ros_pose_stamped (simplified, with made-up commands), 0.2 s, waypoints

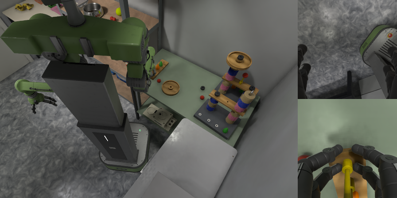R 436 -206 779, 0 0 -100, 60 80 0, 13, tips 18 -15 147, 18 15 147, -18 16 147, -18 -17 147. L 12 509 842, 0 0 -100, 51 -86 0, 126, tips 18 74 147, 18 -74 147, -18 -74 147, -18 74 147. Base. Camera -546 -357 1942, 53 9 -84, 12 -99 -3
right_pose: {position: {x: 0.4357, y: -0.2064, z: 0.7787}, orientation: {x: -0.318, y: -0.948, z: 0.001, w: 0.000}}
right_gripper: {position: 0.0135}
right_thumb: {thumb_x: 0.0184, thumb_y: -0.0145, thumb_z: 0.1466}
right_index: {index_x: 0.0184, index_y: 0.0149, index_z: 0.1465}
right_middle: {middle_x: -0.0184, middle_y: 0.0159, middle_z: 0.1468}
right_ring: {ring_x: -0.0184, ring_y: -0.0167, ring_z: 0.1466}
left_pose: {position: {x: 0.0117, y: 0.5087, z: 0.8416}, orientation: {x: 0.964, y: 0.265, z: -0.001, w: 0.001}}
left_gripper: {position: 0.1261}
left_thumb: {thumb_x: 0.0184, thumb_y: 0.0740, thumb_z: 0.1466}
left_index: {index_x: 0.0184, index_y: -0.0741, index_z: 0.1465}
left_middle: {middle_x: -0.0184, middle_y: -0.0741, middle_z: 0.1465}
left_ring: {ring_x: -0.0184, ring_y: 0.0741, ring_z: 0.1465}
base: {forward: 0.0000, left: 0.0000, turn_left: 0.000}

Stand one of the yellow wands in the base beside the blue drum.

right_pose: {position: {x: 0.4353, y: -0.2065, z: 0.7776}, orientation: {x: -0.318, y: -0.948, z: 0.001, w: 0.001}}
right_gripper: {position: 0.0043}
right_thumb: {thumb_x: 0.0184, thumb_y: -0.0095, thumb_z: 0.1466}
right_index: {index_x: 0.0184, index_y: 0.0099, index_z: 0.1465}
right_middle: {middle_x: -0.0184, middle_y: 0.0159, middle_z: 0.1458}
right_ring: {ring_x: -0.0184, ring_y: -0.0177, ring_z: 0.1466}
left_pose: {position: {x: 0.0117, y: 0.5085, z: 0.8417}, orientation: {x: 0.964, y: 0.265, z: -0.001, w: 0.001}}
